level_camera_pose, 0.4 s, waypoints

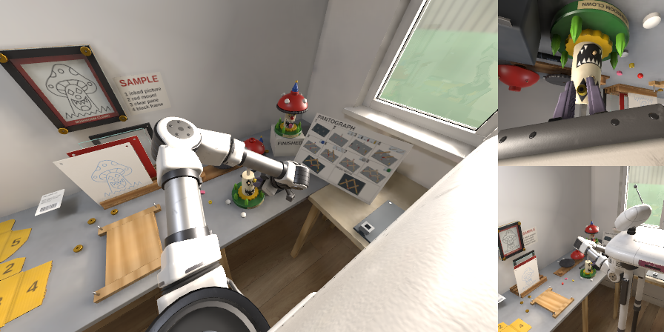R 37 531 474, -53 67 52, -49 25 -83, 19. Base. Head -31 43. Camera 1416, 0 68 74, 100 0 0
R509633369447567552451525417019 B500500500 E500500

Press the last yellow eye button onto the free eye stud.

R510633368447568551451525417030
